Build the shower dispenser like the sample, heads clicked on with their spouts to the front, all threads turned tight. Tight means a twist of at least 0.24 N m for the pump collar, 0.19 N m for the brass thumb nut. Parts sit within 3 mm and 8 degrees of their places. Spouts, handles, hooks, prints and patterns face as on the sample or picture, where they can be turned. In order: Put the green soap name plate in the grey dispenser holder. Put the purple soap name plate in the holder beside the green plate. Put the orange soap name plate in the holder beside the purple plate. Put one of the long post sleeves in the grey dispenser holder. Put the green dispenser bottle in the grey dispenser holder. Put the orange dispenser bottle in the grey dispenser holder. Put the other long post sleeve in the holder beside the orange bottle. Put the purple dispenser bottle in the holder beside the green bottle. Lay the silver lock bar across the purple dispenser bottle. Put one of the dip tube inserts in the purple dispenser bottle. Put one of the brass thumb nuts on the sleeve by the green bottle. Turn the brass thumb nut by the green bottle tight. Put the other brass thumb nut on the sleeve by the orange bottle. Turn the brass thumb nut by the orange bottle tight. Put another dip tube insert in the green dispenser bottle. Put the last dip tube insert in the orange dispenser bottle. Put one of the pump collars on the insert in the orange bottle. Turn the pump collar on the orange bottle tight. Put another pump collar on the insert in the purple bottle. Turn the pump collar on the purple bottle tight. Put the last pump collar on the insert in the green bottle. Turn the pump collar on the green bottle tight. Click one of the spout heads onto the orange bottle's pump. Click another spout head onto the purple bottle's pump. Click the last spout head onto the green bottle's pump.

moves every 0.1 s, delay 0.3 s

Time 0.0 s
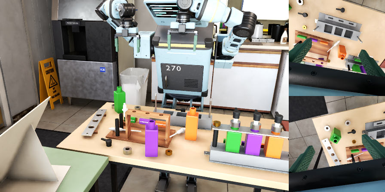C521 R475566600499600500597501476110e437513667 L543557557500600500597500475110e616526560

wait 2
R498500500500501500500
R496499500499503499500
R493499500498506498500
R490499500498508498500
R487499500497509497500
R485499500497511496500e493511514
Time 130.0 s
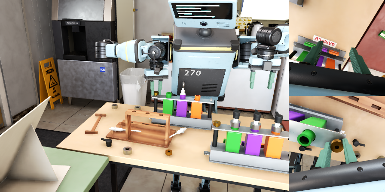C521 R513611553499600499400499499027e445562589 L621588507500600500599500488062e688548544

R500502500500557500500e499498500
R501502500500557500500
R501502500500557500500e500497500
R501502500500557500500
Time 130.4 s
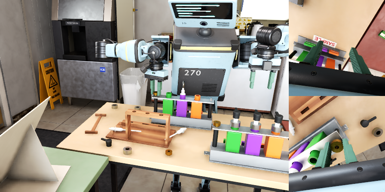C521 R513611553499600500432500574027e445561589 L621588507500600500599500488062e688548544

R501502500500557500500
R501502500500557500500e500497501 Le500501500
R501502500500557500500
R501502500500557500500
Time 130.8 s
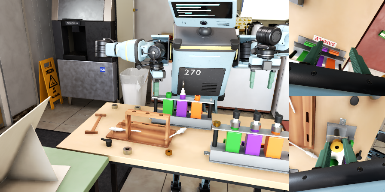C521 R513611553499600500510500599027e445560589 L621588507500600500599500488062e688548544

R501502499500557500500e500498500
R501502499500557500500
R500502499500557500500
R500502499500557500500e500496501
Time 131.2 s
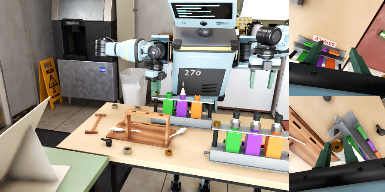C521 R513611553500600500581500559027e445559590 L621588507500600500599500488062e688548544

R500502499500557500500
R500502499500557500500
R500501499500557500500
R500501499500557500500e501497500
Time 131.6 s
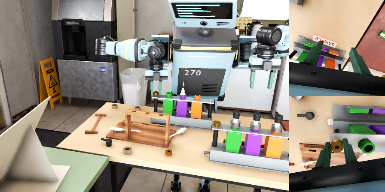C521 R513611553500600500598500479027e445558590 L621588507500600500599500488062e688548544

R500501499500557500500
R500501499500558500500
R500501499500557500500e501495500
R500501500500553500500
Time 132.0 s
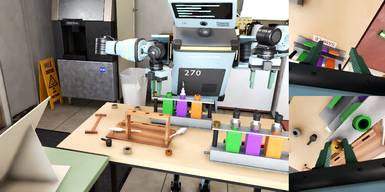C521 R513611553500600500549500413027e445557590 L621588507500600500599500488062e688548544

R500501500500534500500
hold
R500501500500502500500
hold
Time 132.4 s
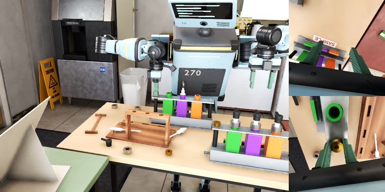C521 R513611553500600499481499402027e445556590 L621588507500600500599500488062e688548544

hold
R500501500500499500513
hold
hold
